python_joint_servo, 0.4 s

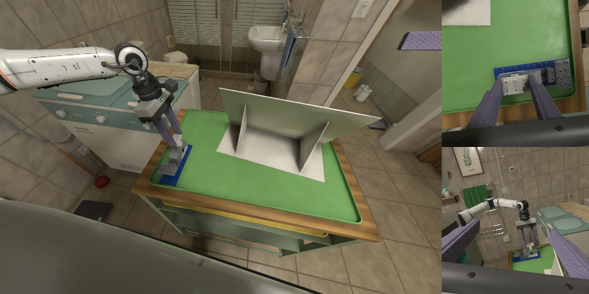R joints 55 51 -11 88 -40 88 -24, 436 -206 448, -3 100 -7, 94 1 -34, 128. L joints 104 60 -107 103 -77 77 -46, 458 275 111, 1 -17 -98, -100 -7 0, 47. Torso joints 393. Base. Head 15 50. Camera 144 20 497, 62 17 -77, 26 -97 0
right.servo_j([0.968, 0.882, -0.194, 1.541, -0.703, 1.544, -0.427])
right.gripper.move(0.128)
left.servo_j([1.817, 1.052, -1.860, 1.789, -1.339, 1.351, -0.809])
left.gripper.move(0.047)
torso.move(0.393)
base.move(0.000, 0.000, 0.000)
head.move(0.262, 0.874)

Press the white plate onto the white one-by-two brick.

left.servo_j([1.808, 1.056, -1.864, 1.800, -1.355, 1.335, -0.804])
left.gripper.move(0.037)
